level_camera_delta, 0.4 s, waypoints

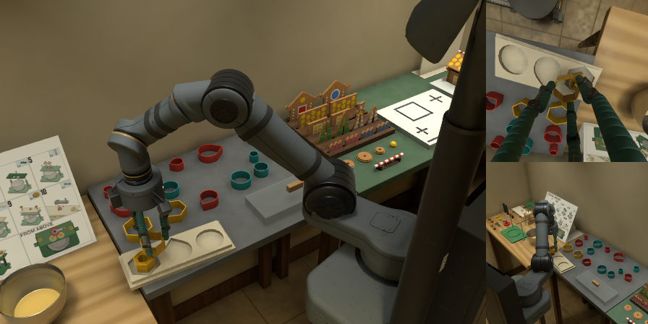R -240 864 827, 2 100 0, -6 0 -100, 53. Base. Camera 944, -1 61 80, 100 2 0

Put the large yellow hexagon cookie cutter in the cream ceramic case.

R478506478500500501497 B500500500
